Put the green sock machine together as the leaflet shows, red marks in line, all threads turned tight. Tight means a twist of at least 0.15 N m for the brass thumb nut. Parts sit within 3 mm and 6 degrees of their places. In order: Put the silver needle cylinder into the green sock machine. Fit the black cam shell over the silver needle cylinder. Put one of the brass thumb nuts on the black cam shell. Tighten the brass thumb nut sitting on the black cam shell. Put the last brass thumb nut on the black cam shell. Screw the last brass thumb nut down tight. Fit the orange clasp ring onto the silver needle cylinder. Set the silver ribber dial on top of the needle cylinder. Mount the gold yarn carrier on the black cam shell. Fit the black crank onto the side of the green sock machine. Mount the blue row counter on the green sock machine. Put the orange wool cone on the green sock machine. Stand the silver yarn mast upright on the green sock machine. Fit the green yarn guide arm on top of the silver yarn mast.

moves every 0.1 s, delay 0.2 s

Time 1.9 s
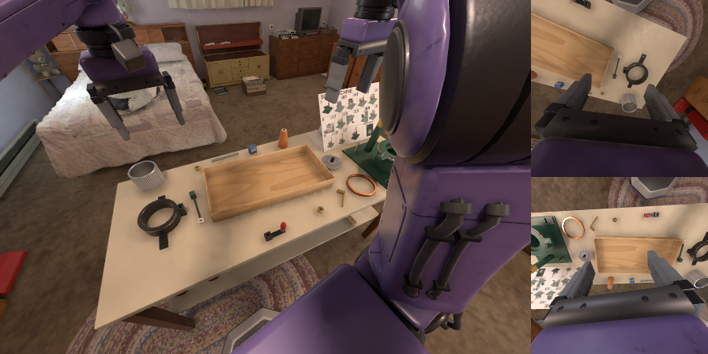C547 R544541353500600500415500447094e525504273 L440549330500600500415500447094e438521250 E468547

R500472500e500473500 L500473500e500473500
R500473500e500473500 L500472500e500473500
R500473499e500473500 L500472499e500473500
R500476499e499474499 L500475499e500472499
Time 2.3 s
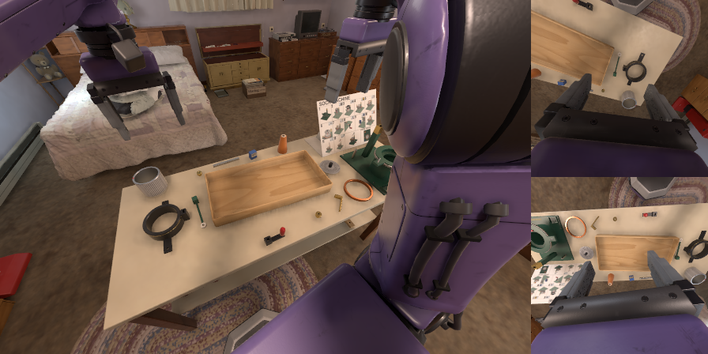C547 R544541353500600500415500447094e525504273 L440549330500600500415500447094e438521250 E468547

R500479499e497475499 L499480499e500471497
R500486500e497481499 L499486500e500477497
hold
hold
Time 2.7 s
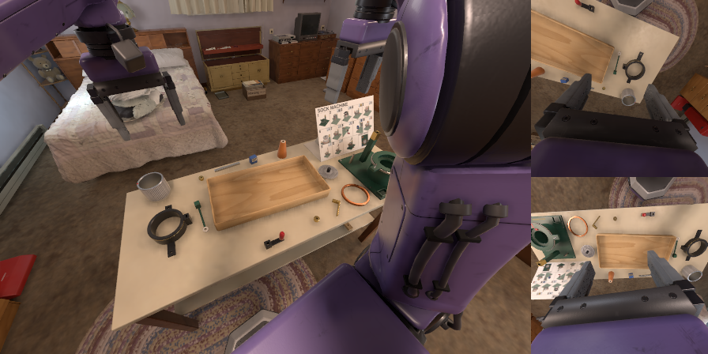C547 R544542352500600500415500447094e525505273 L440549330500600500415500447094e438521250 E468547

hold
hold
hold
hold
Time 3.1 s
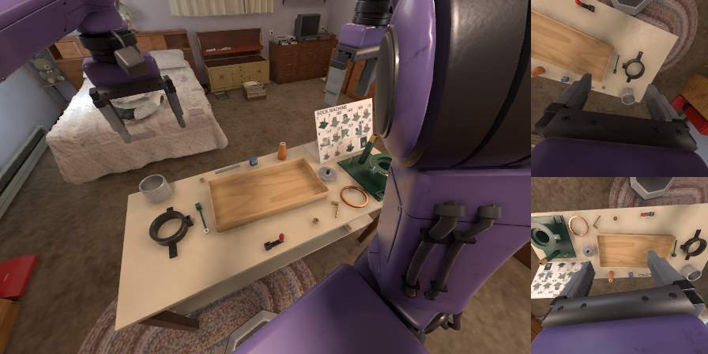C547 R544543353500600500415500447094e525505272 L440550330500600500415500447094e438520249 E468547

R500500500
R499505501498500499500
R496514503495499498500e504499508
R493525504490498497500e508499514
R490535506487497495500e512499520
